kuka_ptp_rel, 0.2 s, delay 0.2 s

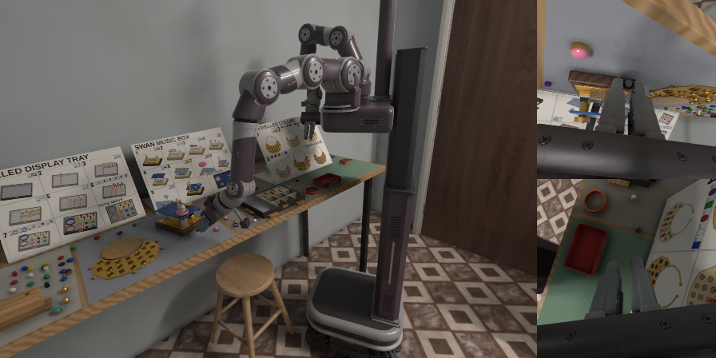R joints 15 27 38 126 90 33 -19, 265 -116 194, -1 57 -82, 100 0 -1, 15. L joints 60 84 4 80 -71 -40 11, 428 546 49, 72 1 -70, 4 100 6, 11. Torso joints 900. Base. Camera -114 1151 497, 41 -84 -36, -91 -41 -7

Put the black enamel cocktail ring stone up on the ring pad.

L: PTP_REL {A1 -1.01, A2 -2.59, A3 2.20, A4 2.25, A5 -4.35, A6 -0.05, A7 -13.57}
L: GRIP(0.0)
